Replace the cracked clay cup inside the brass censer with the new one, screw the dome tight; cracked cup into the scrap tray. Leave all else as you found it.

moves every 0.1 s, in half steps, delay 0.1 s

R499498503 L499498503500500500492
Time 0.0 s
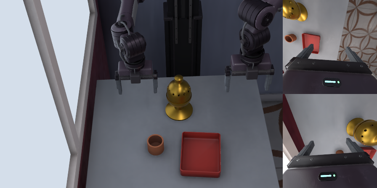C548 R476809521500600500600500498110e475765609 L563781492500600500600500497110e615685536

R498498504496504500500 L495498515496506512500
R496496505489510497500 L488496535490516529500
R496492509481520495500 L487492557477532544500
R494488513473528493500 L486486569462548553500
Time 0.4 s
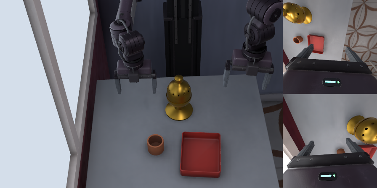C548 R475808521501600492599498489110e474764615 L560781498480598493597518483102e630687547

R493484516467534492500 L487482568447558548500
R490484515462538488500 L491480559437562535500
R488486512460538484500 L492480545432564520500
R486486511462536479500 L495482534429564505500
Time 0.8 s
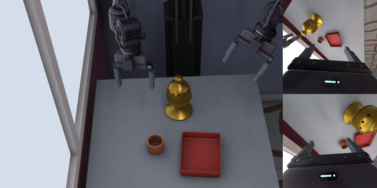C548 R474805525504593464592483465110e462760633 L559777511447579470570522432102e649693575

R488486512462534476500 L498484527429562494500
R491486512463534473500 L503486524428560485500
R495484515464530471500 L504486519427560479500
R494482517463530469500e531452568 L505486516428560473500
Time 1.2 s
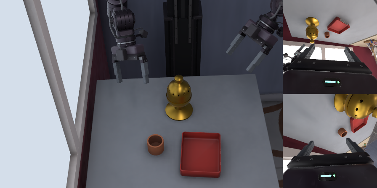C548 R472802527509581442577457453110e459752647 L559774516438567459536479409102e653694588

R496484516463528466500 L504488514429560468500
R496486516466524462500 L498490513432558464500
R496486516468522458500 L495492508434558460500
R497488518470520457500 L496494505435558457500
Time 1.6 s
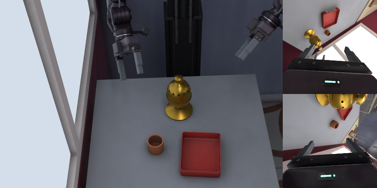C548 R472799530514559421551427455110e465742659 L560772518434560455486431429102e654693595

R500488519471518455500 L495496503438558458500
R502488520471514452500 L493496504438560455500
R504490519474510453500 L490496503440560454500
R504492519477508451500 L486498504442562453500
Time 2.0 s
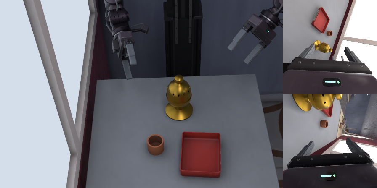C548 R472796534520535408516407468110e470737664 L559771518434561456439422484102e654693595

R506496517480504447500 L483500503445562451500
R509498518481502446500 L482502501447562450500e496496463
R510500517486500445500 L477504500450566451500e492492451
R513502518489496446500 L476506498452568452500e488492444
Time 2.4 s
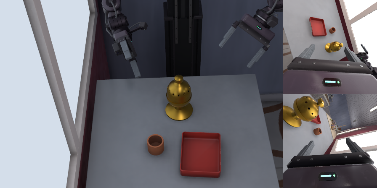C548 R474796538527512404476405482110e470738663 L556771518438568461423455545102e653693589

R516506516493492446500 L472510503456568450500e483492436
R520510514498488445500 L467510503457570449500e473488423
R523514512502486445500 L462512502461572451500e465484411
R525518511508484446500 L457514502467572450500
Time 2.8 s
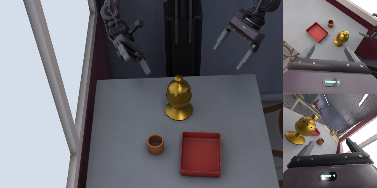C548 R478798541534496406440423481110e469743659 L549774518447578468452504588102e649691575

R530524508515482451500 L451516504472576449500
R535530504522482454500 L446518507475578450500
R538534501528480457500 L438522509482578450500
R541536499533480462500 L430524512489578451500e351460389
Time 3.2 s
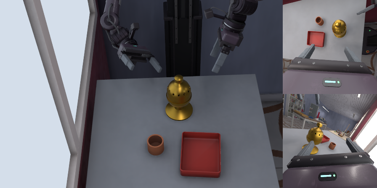C548 R487805542546494411418458461110e466749652 L537779519466592479524530592102e627684545

R540536497536482467500 L424524513496576454500
R536536495537484476500 L423524516503570458500
R532532495535488484500 L430522516507560465500
R528528497531490489500 L440518517510548473500
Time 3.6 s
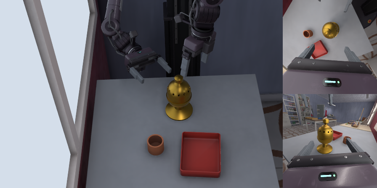C548 R494812540555506417418485445110e467751649 L522784521486599491571516568102e601679531

R524522497524492493500 L454516516510536482500
R520514498517496497500 L463514513508526486500
R513508499511498498500 L476508507505518490500
hold
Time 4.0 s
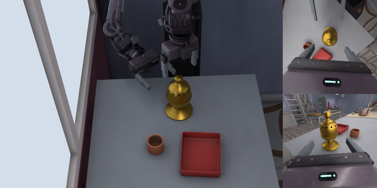C548 R499816540560517421420500440110e469752647 L511787523500600500588500547102e575680528

hold
hold
hold
hold
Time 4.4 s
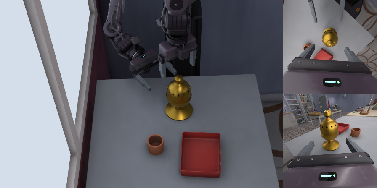C548 R499817540560517422420500439110e468752647 L511787523500600500588500547102e575680528

hold
R502498503 L502498503
hold
L504498502
hold
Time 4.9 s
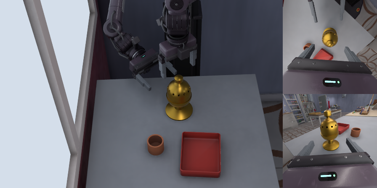C548 R499816540560517422420500439110e469752647 L511787523500600500588500547102e575680528

hold
R514500485 L502526503500504500500
R529504466 L502552503500510500500
R539508453 L503568501500514500500
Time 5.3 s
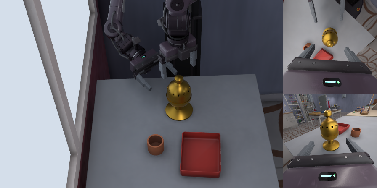C548 R501817537560517422421500439110e470754645 L512791523500600500589500545102e573683528

R544510445 L503574501500516500500
R544510448 L502574503500516500500
R536508455 L502566503498512501500
R527506467 L501548502498508501500
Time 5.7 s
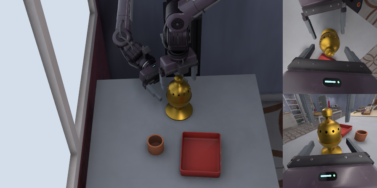C548 R509819527560517422420500439110e473757638 L512806523501600500594499535102e570690528

R520504479 L502530503
R513502490 L502514503
R504500500
hold
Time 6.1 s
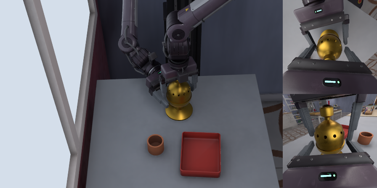C548 R513820521560517422420500439110e475759633 L512814523500600500595500532102e568695528

R501498502500500500469 L501498502500500500470
hold
hold
hold
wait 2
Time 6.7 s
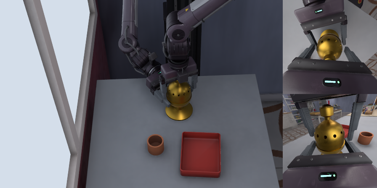C548 R513820521559517421420500440090e475759633 L512814523501600500595500532088e568695528

hold
hold
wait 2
R502498503 L502498503500484500500
L502498503500462500500
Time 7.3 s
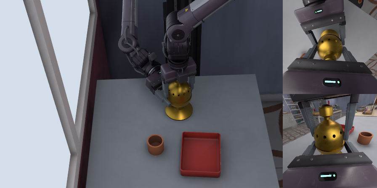C548 R513820521560517421420500440090e475759633 L512814523500600500594500533083e568696528

L502498503500428500500
L502498503500398500500
L502498503500388500500
L502498503500388500500
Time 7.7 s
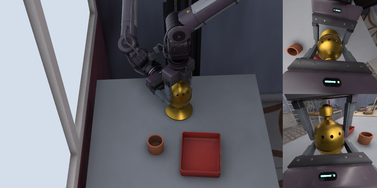C548 R513820521560517422421500439090e475759633 L512814523500600500567500574083e571700528

L502498503498388501500
L502498503498386501500
L502498503498388501500
L502498503500388500500
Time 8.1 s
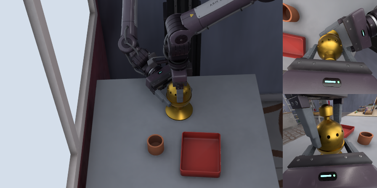C548 R513820521560517422421500439090e475759633 L512813523500600500487500599083e576709530

L502498503500386500500
L502498503498388501500
L502498503498388501500
L502498503500388500500e505522509
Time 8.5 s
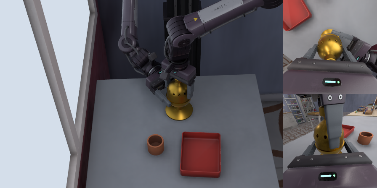C548 R513820521560517422421500439090e475759633 L512813523500600500411500546083e580718533

L502498503500388500500e499508503
L502498503500388500500e496496498
L502498503500388500500e497500499
L502498503500388500500e497500499
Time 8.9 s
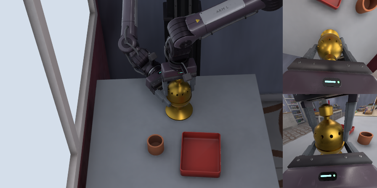C548 R513820521560517422420500439090e475759633 L512813523500600500407500462083e581719533

L502498503500386500500e496500500
L502498503500386500500e498502501
L502498503500388500500e495498499
L502498503500388500500e497500499
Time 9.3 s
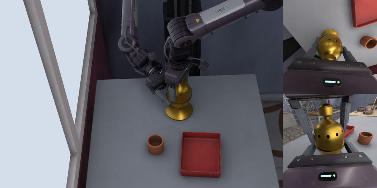C548 R513820521560517422420500439090e475759633 L512813523500600500469500405083e580719533

L502498503500388500500e498502501
L502498503500388500500e496494498
L502498503500386500500e497500499
L501498502500388500500e498502501
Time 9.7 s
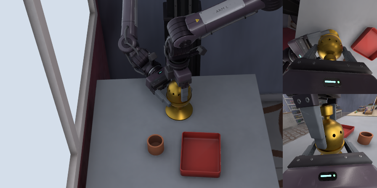C548 R513820521560517422420500439090e475759633 L512813523500600500551500414083e580719533

L501498502500402500500
L501498502500422500500e501512506
L501498502500454500500
L501498502500484500500
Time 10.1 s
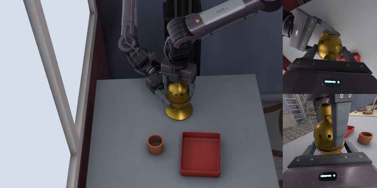C548 R513820521560517422420500439090e475759633 L512813523500600500594500465083e580721534

hold
hold
L501498502500500500510
hold
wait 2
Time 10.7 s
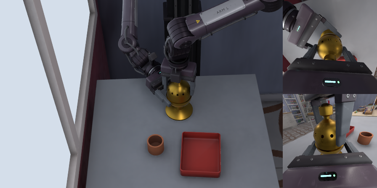C548 R513820521560517422420500439090e475759633 L512813523500600500595500468083e581721534

hold
hold
L502498503500526500500
L502498503500570500500
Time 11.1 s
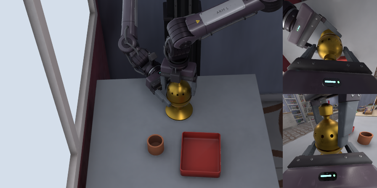C548 R513820521560517422420500439090e475759633 L512813523500600500594500465093e580721534

L502500503500600500500e493470488
L502500503500608500500
L501498502500610500500
L501498502500610500500
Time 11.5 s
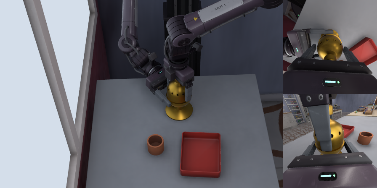C548 R513820521560517422420500439090e475759633 L512813523500600500546500411093e579716532

L501498502500610500500e484464489
L502498503500610500500
L502498503500610500500
L503498501500610500500e481462492
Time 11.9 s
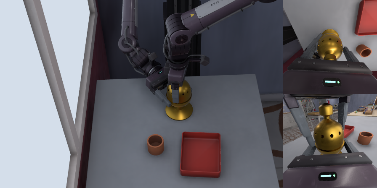C548 R513820521560517422420500439090e475759633 L512813523500600500454500411093e575707529

L501498502500610500500
L502498503500608500500
L502498503500608500500e473462498
L501498502500610500500
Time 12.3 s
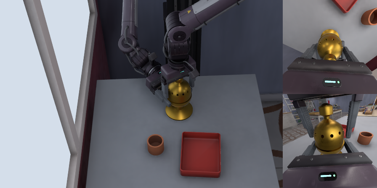C548 R513820521560517422420500439090e475759633 L512813523500600500403500475093e570698528

L501498502501610502500
L504498502501608502500e488482500
L504498502500608500500e496496500
L501500502500610500500e498504501
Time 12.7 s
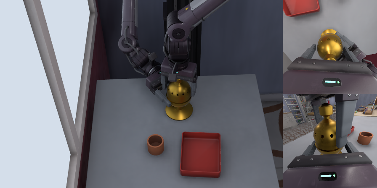C548 R513820521560517422420500439090e475759633 L512813523500600500411500546093e567693528

L501500502500610500500e498502501
L501498502498610501500e498494501
L502498503498584501479e500498500
L501498502500540500500
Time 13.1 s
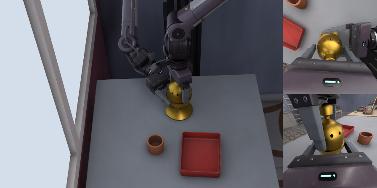C548 R513820521560517422420500439090e475759633 L512813523500600500478500598093e567693528

hold
hold
hold
hold
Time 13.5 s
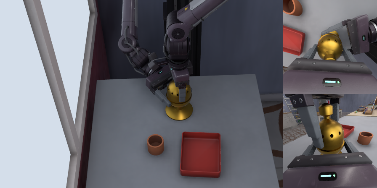C548 R513820521560517422420500439090e475759633 L512813523500600500483500599083e566693528

L502498503500482500500
L502498503500450500500
L502498503500420500500
L502498503500400500500
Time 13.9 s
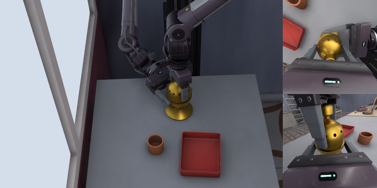C548 R513820521560517422420500439090e475759633 L512813523500600500450500587083e569697528

L502498503500390500500
L502498503500386500500
L502498503500386500500
L502498503500386500500
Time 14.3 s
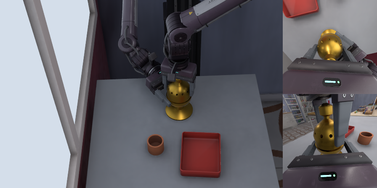C548 R513820521560517422421500439090e475759633 L512813523500600500402500519083e575706529

L502498503500386500500e516532507
L502498503500386500500
L502498503500388500500
L502498503500388500500
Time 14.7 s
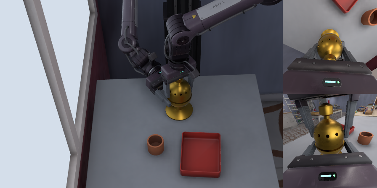C548 R513820521560517422421500439090e475759633 L512813523500600500422500437083e579714531

L502498503500386500500
L502498503500386500500e506524510
L502498503500386500500e501504502
L502498503500386500500e500502500
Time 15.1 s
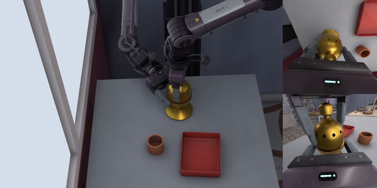C548 R513820521560517422421500439090e475759633 L512813523500600500487500401083e580719533

L502498503500386500500e498504501
L502498503500386500500e497496499
L502498503500386500500e500498500
L502498503500388500500e500502500
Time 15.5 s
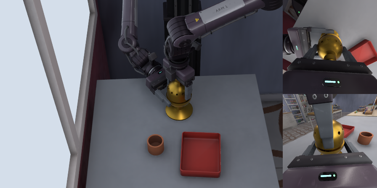C548 R513820521560517422420500439090e475759633 L512813523500600500576500435083e580719533

L502498503500396500500
L502498503500410500500e504516507
L502498503500436500500
L502498503500470500500
